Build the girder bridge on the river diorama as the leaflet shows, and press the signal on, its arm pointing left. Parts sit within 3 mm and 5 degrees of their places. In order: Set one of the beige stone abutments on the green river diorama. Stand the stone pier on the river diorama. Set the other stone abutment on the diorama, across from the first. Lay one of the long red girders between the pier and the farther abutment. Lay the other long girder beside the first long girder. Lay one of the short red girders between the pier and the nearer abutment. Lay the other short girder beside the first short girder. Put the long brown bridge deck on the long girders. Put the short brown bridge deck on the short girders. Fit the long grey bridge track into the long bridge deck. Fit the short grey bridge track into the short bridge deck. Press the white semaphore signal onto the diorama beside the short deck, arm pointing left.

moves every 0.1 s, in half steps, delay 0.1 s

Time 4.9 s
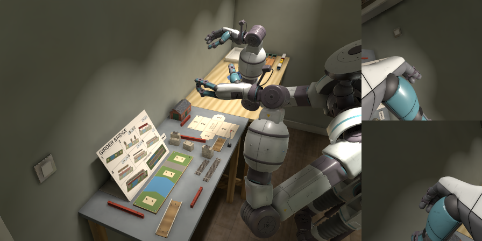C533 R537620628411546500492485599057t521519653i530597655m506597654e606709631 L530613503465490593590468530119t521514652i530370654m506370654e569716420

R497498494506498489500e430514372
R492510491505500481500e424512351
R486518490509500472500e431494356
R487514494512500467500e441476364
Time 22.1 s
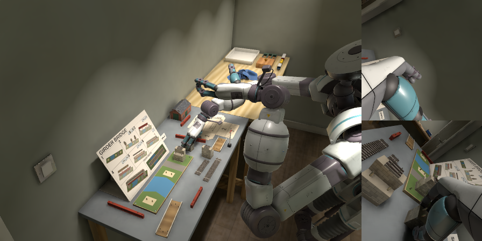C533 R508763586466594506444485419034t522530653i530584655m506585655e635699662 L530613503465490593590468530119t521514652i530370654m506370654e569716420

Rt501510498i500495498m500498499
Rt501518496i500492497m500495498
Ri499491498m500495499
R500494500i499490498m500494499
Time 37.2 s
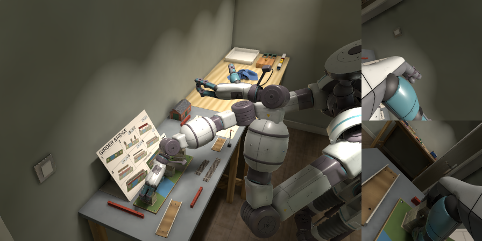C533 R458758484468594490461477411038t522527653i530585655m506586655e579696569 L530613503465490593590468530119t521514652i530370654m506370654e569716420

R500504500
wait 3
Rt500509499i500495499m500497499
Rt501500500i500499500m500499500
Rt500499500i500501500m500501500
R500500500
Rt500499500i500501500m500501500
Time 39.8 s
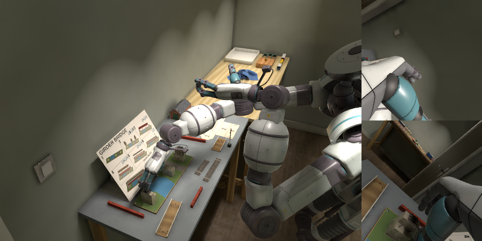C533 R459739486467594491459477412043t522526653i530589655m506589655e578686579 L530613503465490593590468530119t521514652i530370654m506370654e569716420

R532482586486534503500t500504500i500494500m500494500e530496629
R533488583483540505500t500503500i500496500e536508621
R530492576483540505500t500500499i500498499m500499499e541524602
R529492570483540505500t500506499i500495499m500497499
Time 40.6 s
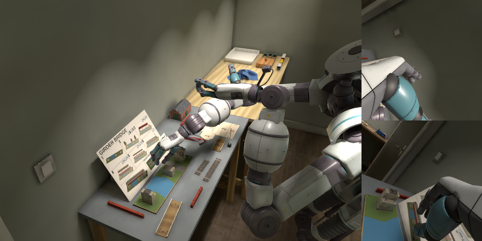C533 R472733520459591491420459457021t522537653i530578654m506579654e593696619 L530613503465490593590468530119t521514652i530370654m506370654e569716419

R530502588477566496500t500499501e543566525
R530502584477566496500m500502501e535558514
R531506582477564496500e531554504
R529508582477564498500t500499500e526548499
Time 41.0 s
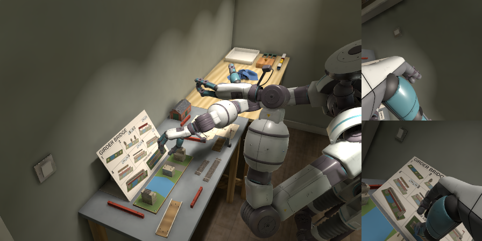C533 R478733536457590494410457497021t522538653i530578654m506580654e602710625 L531613503465490593590468530119t521514652i530370654m506370654e569716420

R529506580477566498500e519540492
R529510580479566496500e514538487
R528510578479564496500e509534484
R529514580479564496500e509530482
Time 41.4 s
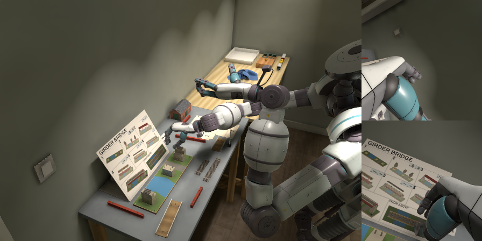C533 R484734555456590498421463548022t521537653i530579654m506580655e607719625 L531613503465490593590468530119t521514652i530370654m506370654e569716420

R531514580477566496500e507528481
R531514582477566496500e504526479
R533518581479566496500e502526479
R532520586479566496500e505524481
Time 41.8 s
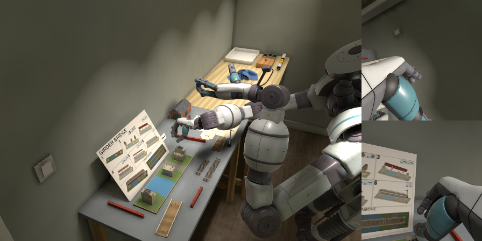C533 R491736572457590501450475583022t521537653i530579654m506580655e610725623 L531613503465490593590468530119t521514652i530370654m506370654e569716420

R532520588479564496500e503520481
R533524592478564492500e501514486
R529526582482554489500e496492503
R519520558486538488500e489460526
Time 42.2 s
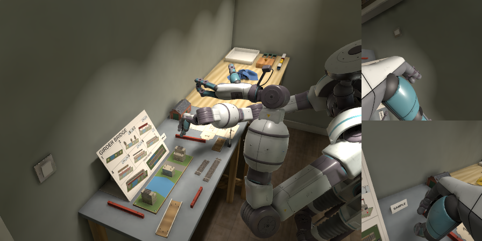C533 R497739590460592505491491599022t521537653i530579654m506580655e611730620 L531613503465490593590468530119t521514652i530370654m506370654e569716420

R511514539490526490500e479406563
R513512536492522491500e480394569
R514510542492522491500e489416553
R515516538490520490500e494446534
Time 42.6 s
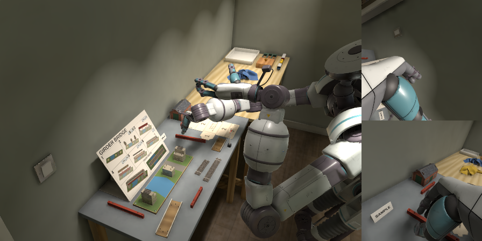C533 R500742598465594506508497600022t521537653i530579654m506580655e609716630 L530613503465490593590468530119t521514652i530370654m506370654e569715420

R517524548488524488500e499460527
R519538562486530488500e507472525
R516544554488524492500e511490518
R512544532493514495500e512506508
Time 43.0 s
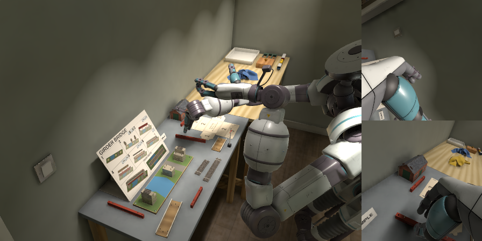C533 R504749610473596503528505596022t521537653i530579654m506580655e609707636 L530613503465490593590468530119t521514652i530370654m506370654e569715420

R506530511
hold
hold
R500498500
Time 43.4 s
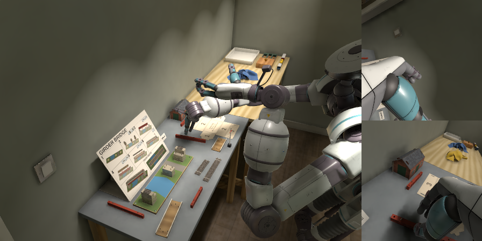C533 R505754612475597502532506595022t521537653i530579654m506580655e610708637 L530613503465490593590468530119t521514652i530370654m506370654e569716420

hold
hold
R500516498500498500500
R499532496
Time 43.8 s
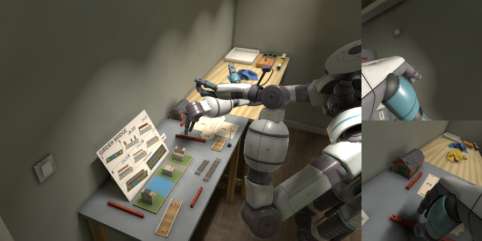C533 R505754612475597502531506595022t521537653i530579654m506580655e610708637 L530613503465490593590468530119t521514652i530370654m506370654e569716420

R501546496498498500500
R500546498498498500500
R502540502 L500500500
R500526500
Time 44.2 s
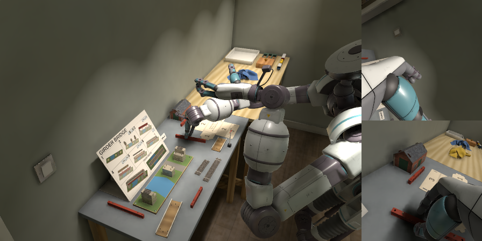C533 R505762611475597501530507595022t521537653i530579654m506580655e612712636 L530613503465490593590468530119t521514652i530370654m506370654e569716419

R500512500
hold
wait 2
Rt500502500i500499500m500498500
Rt500506500i500496500m500494500
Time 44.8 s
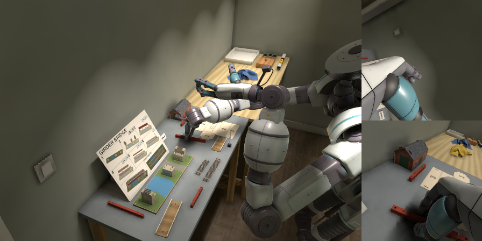C533 R505765611475597501530507595022t521537653i530579654m506580655e612714636 L530613503465490593590468530119t521514652i530370654m506370654e569716419

hold
Rt500505500i500495500m500494500
Rt500505500i500495500m500494500
Rt500505500i500495500m500494500
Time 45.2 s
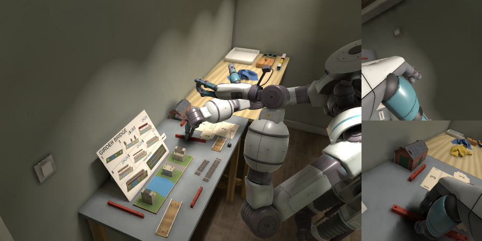C533 R505765611475597501530507595012t522542653i530575654m506574655e612714636 L530613503465490593590468530119t521514652i530370654m506370654e569716419

Rt500500499i500495500m500500499
R500502500t500504498i500499499m500498498
Rt500509497i500497498m500497498
Rt501513497i500496498m500496499
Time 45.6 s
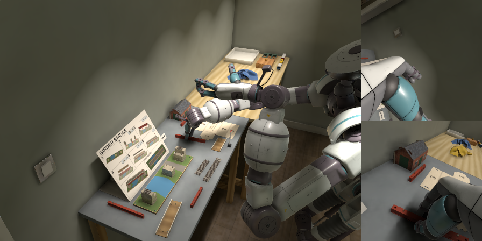C533 R505765611475597501530507595009t522542653i530572655m506572654e612714636 L530613503465490593590468530119t521514652i530370654m506370654e569716419

Rt501511497
R500492500i500494498
R500486500e495488505
R500476500500500498500m500495498
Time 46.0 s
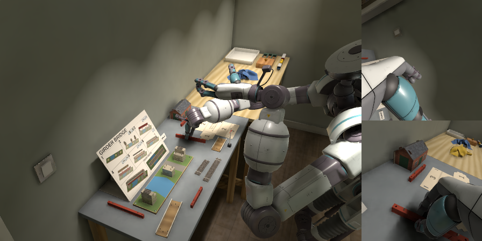C533 R505764611475597501530507595007t522544653i530572654m506572655e612714636 L530613503465490593590468530119t521514652i530370654m506370654e569716419

R500474500
R500472500
R500476500
R500486500
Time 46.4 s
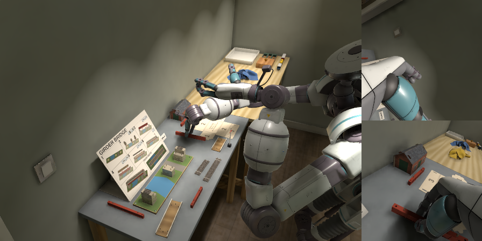C533 R505760611475597501530507595007t522544653i530572654m505571655e611711637 L530613503465490593590468530119t521514652i530370654m506370654e569716420

hold
hold
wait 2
R499482496
R498464490500498498500
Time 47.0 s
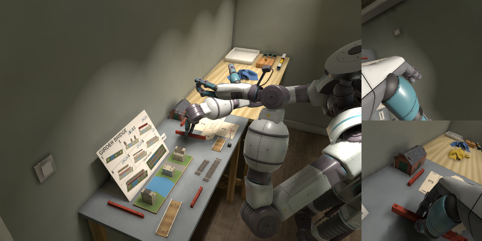C533 R505758611476597501530507595007t522544653i530572654m505571655e611710637 L530613503465490593590468530119t521514652i530370654m506370654e569716420

R490442469500492498500e479470494
R482434444502484498500e467454488
R473434418502474498500e458438481
R468448402502468498500e451420478
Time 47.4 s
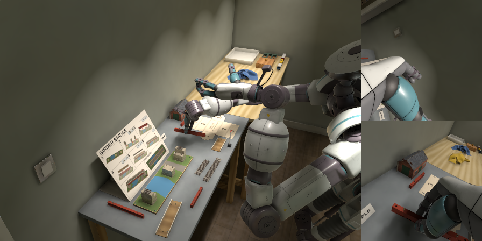C533 R504748606476597500525506597007t522544653i530572654m505571655e607705636 L531613503465490593590468530119t521514652i530370654m506370654e569716420

R467464398501464496500e455422474
R468472402503462495500e462446468
R469480406502460498500e469472465
R471488410500458498500e474486468
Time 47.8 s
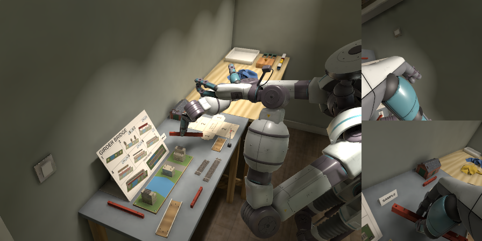C533 R498740588479598497504504600007t522544653i530572654m505571655e598691630 L530613503465490593590468530119t521514652i530370654m506370654e569716419

R470490414500458498500e478488469
R472492414500460498500e480490469
R472494416500460500500e480490469
R472498416500460500500t500509497e482492471
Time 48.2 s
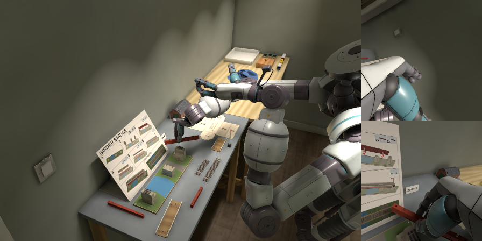C533 R492738568483598492472503596007t522544653i530572654m505571655e593688623 L530613503465490593590468530119t521514652i530370654m506370654e569716420

R473502420498460502500e485494474
R473500418498460502500
R473502418498458502500
R472504414498458502500
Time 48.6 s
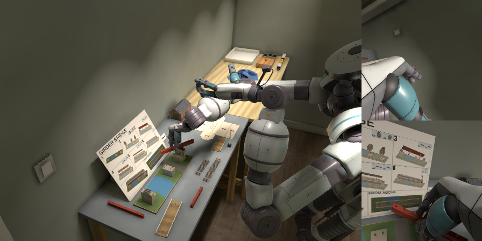C533 R486738551486598488447503585007t522544653i530572654m505571655e589686616 L530613503465490593590468530119t521514652i530370654m506370654e569716419

R470506414496460503500e486500466
R471508408496460503500e483498460
R468510404496460503500e482502455
R467516398496460503500e482510446
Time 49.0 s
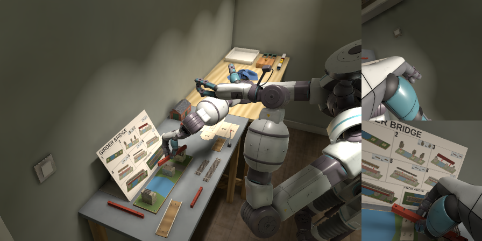C533 R480739532489598484425503566007t522544653i530572654m505571655e585686608 L530613503465490593590468530119t521514652i530370654m506370654e569715419

R466516401497464505500e483510442
R469518406497470505500e485510440
R475522421497478505500e488512447
R481522438496484503500e492512457
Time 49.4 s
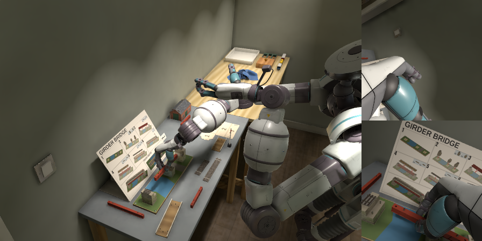C533 R474742512493598480411502545007t522544653i530572654m505571655e581687596 L530613503465490593590468530119t521514652i530370654m506370654e569716420

R487522460
R491520473
R496514489498500502500
hold
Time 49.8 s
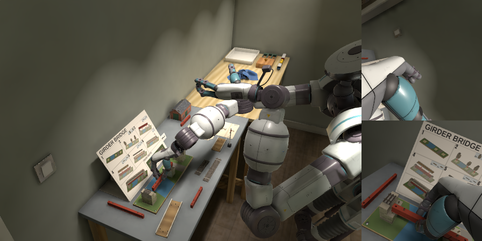C533 R471746503493597479408502538007t522544653i530572654m505571655e580690588 L530613503465490593590468530119t521514652i530370654m506370654e569716420

R500500502
hold
hold
R499502496502500502500
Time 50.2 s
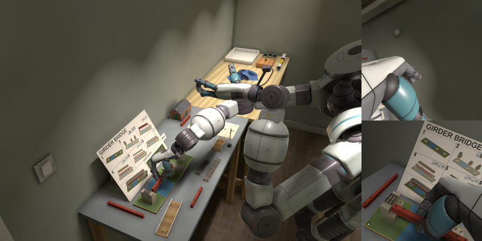C533 R471747502493597478408501538007t522544653i530572654m505571655e580690588 L531613503465490593590468530119t521514652i530370654m506370654e569716420

R499502494503500504500
R499504494503500504500
R498506498
R498510500
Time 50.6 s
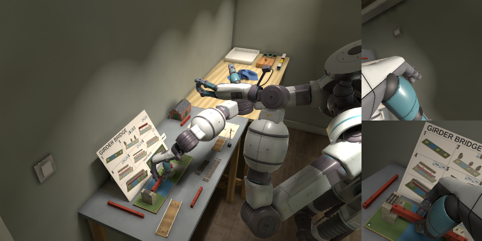C533 R470747501491597479408500538007t522544653i530572654m505571655e580690587 L530613503465490593590468530119t521514652i530370654m506370654e569716420

R498512502502500500500
R500514502
R500516500
R500512500
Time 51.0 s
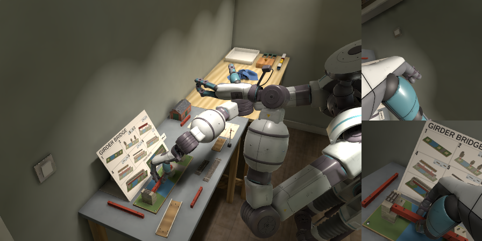C533 R470749501491598480407499538007t522544653i530572654m505571655e580691586 L530613503465490593590468530119t521514652i530370654m506370654e569716420

hold
hold
hold
Rt500505499i500497499m500498499
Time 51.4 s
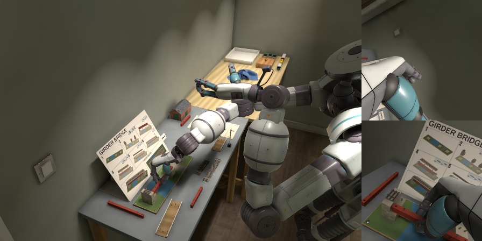C533 R470751501491598481408499538008t522543653i530572654m505571655e580692586 L531613503465490593590468530119t521514652i530370654m506370654e569716420

Rt501500500i500499500m500499500
Rt500499500i500501500m500501500
R498500500i500501500
Rt500499500i500501500m500502500
Ri500502500
Rt500499500m500502500
hold
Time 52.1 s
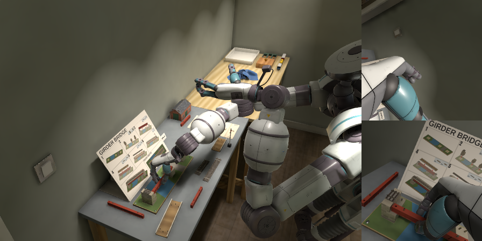C533 R470751501491598481408499538012t522541653i530574654m505573655e580692586 L530613503465490593590468530119t521514652i530370654m506370654e569716420

Ri500499500
Ri500499500m500501500
Ri500501500m500502500
R500490500i500501500 L496506499t500497501i500503501m500503500
R500474500 L489514496t500494501i500507501m500507500
R511464516t499500500e500478524 L480526491496498499500t500490501i500510501m500510500
R529466546502500502500e509478561 L471536487487498496500t500489501i500510500m500511500
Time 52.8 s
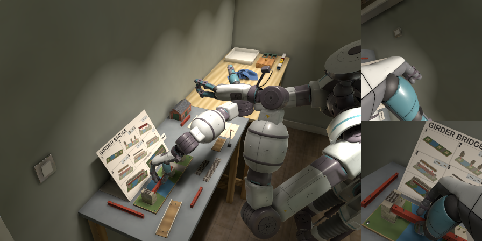C533 R470749501491598480407499538014t522541653i530575654m505576655e580691586 L530614503465490593590468530117t522511653i530374655m506373654e570717419

R546472575504500501500e519484592 L466538490472496491500t500489500i500509500m500511500
R559480589504500501500m500499499e530492606 L469534496455494486500t500489500i500510500m500511500
R562480594504500501500e536492607 L473522499442492484500t500490500i500511500m500511500
R564482594504500501500e539490603 L477518496438490483500t500490500i500510500m500511500e478360437
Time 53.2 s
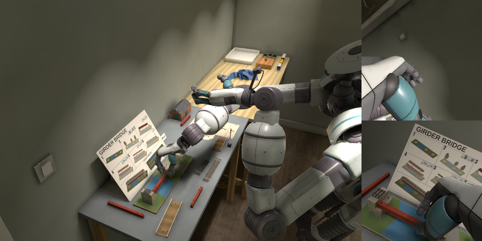C533 R477744511489598483408497538015t521541653i530575654m505576655e583688602 L524621500463504593588469536093t522498654i530385655m506385654e571712412

R564486592506500499500e542492598 L479518496436488483500t500489500i500510500m500511500e479358451
R564486594508500499500e546490595 L480516493436488483500t500490500i500510500m500511500e474370482
R559484589508500501500e546488587 L482514499438490485500t500491500i500511500m500511500
R551490580e544488573 L483514505447490487500t500491500i500511500m500511500e481400506
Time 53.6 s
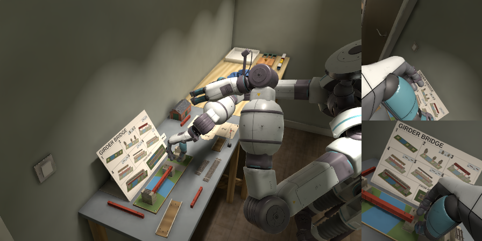C533 R489740530488598486408494538014t521541653i530575654m505575654e592686622 L519627499460546579582478554067t522486654i530398655m506399655e566686404

R545492569504502499500e540488562 L485514507453492490500t500491500i500511500m500511500e499388482
R542492562506502499500 L486512501458492491500t500491500i500511500m500511500e514374465
R543492555506500501500 L487514496460492491500t500490500i500506500m500505500e519372470
R541490558506500501500 L486514499460492493500t500490500i500506500m500505500e523370480
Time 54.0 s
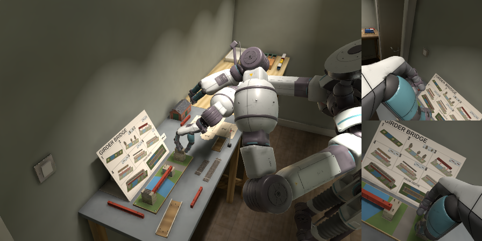C533 R499738546486599490408491539014t521541653i530575654m505575654e601684636 L516631499461574555577493564042t522475654i530412655m506413655e565664402

R542492562506500501500 L482518503460492493500t500495499i500506499e523378490
R543492567506500501500e528492530 L474528503456490492500t502480494i500517495m500510497e521378506
R545492571506500501500e553490557 L468540502454488492500t500499500i500502500m500502500e518382523
R551490578506500501500e562486562 L458554495462488495500t500494498i500503499m500502499e518402521
